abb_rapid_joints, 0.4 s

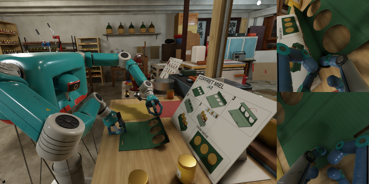R joints 61 35 -81 125 -156 89 91, 404 -77 812, 60 12 -79, -78 -16 -61, 7, tips 0 -1 124, 19 0 91, 0 19 91, -20 0 91. L joints 85 40 -108 79 19 12 139, 577 41 845, 32 -78 -54, -93 -17 -32, 0, tips 0 1 118, 19 0 91, 0 -10 119, -19 0 91. Torso joints 405. Base. Camera 540 -684 1219, -9 95 -31, 100 8 -3
T_ROB_R: MoveAbsJ [60.9,35.3,-81.1,125.2,-156.5,88.9,90.6], vmax, fine, tool0;
T_ROB_R: g_MoveTo 7.0;
T_ROB_R: Set_thumb [0.0,-1.5,124.1];
T_ROB_R: Set_index [19.0,0.0,91.0];
T_ROB_R: Set_middle [0.0,18.9,90.7];
T_ROB_R: Set_ring [-19.5,0.0,91.1];
T_ROB_L: MoveAbsJ [85.3,40.2,-108.1,79.4,19.0,12.2,139.3], vmax, fine, tool0;
T_ROB_L: g_MoveTo 0.0;
T_ROB_L: Set_thumb [0.0,1.3,117.7];
T_ROB_L: Set_index [19.5,0.0,90.6];
T_ROB_L: Set_middle [0.0,-9.9,119.5];
T_ROB_L: Set_ring [-19.4,0.0,90.7];
Set_torso [404.9];
Set_base [0.0,0.0,0.0];

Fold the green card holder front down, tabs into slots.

T_ROB_R: MoveAbsJ [60.2,34.9,-81.9,123.0,-156.0,87.0,90.0], vmax, fine, tool0;
T_ROB_R: g_MoveTo 4.0;
T_ROB_R: Set_thumb [0.0,2.6,122.1];
T_ROB_R: Set_index [18.8,0.0,91.6];
T_ROB_R: Set_middle [0.0,19.6,90.9];
T_ROB_R: Set_ring [-19.7,0.0,91.5];
T_ROB_L: MoveAbsJ [80.2,43.6,-100.4,84.2,14.3,8.1,129.8], vmax, fine, tool0;
T_ROB_L: Set_thumb [0.0,-7.4,110.9];
T_ROB_L: Set_index [19.6,0.0,90.5];
T_ROB_L: Set_middle [0.0,3.5,111.3];
T_ROB_L: Set_ring [-19.8,0.0,90.6];
Set_torso [404.1];
